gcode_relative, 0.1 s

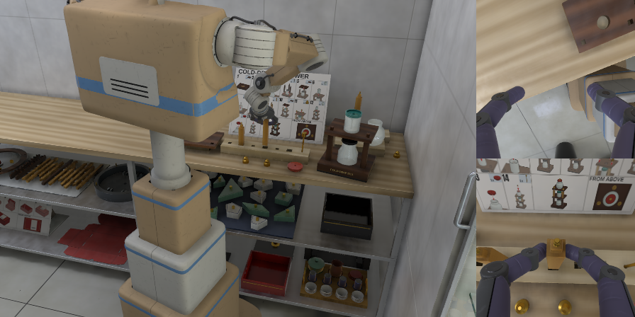R 498 -80 148, 69 18 -70, 26 -97 0, 13, tips 0 -15 145, 0 15 146. L 323 332 257, 11 -1 -99, -8 -100 0, 73, tips 0 45 146, 0 -44 147. Base. Camera -851 -753 838, 75 44 -49, 51 -86 0

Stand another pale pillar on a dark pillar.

T1 G91 G1 X1.1 Y-9.9 Z9.8 A0.0 B0.0 C-0.5 S0.2
T2 G91 G1 X0.0 Y0.0 Z0.0 A0.0 B0.0 C0.0 S73.5
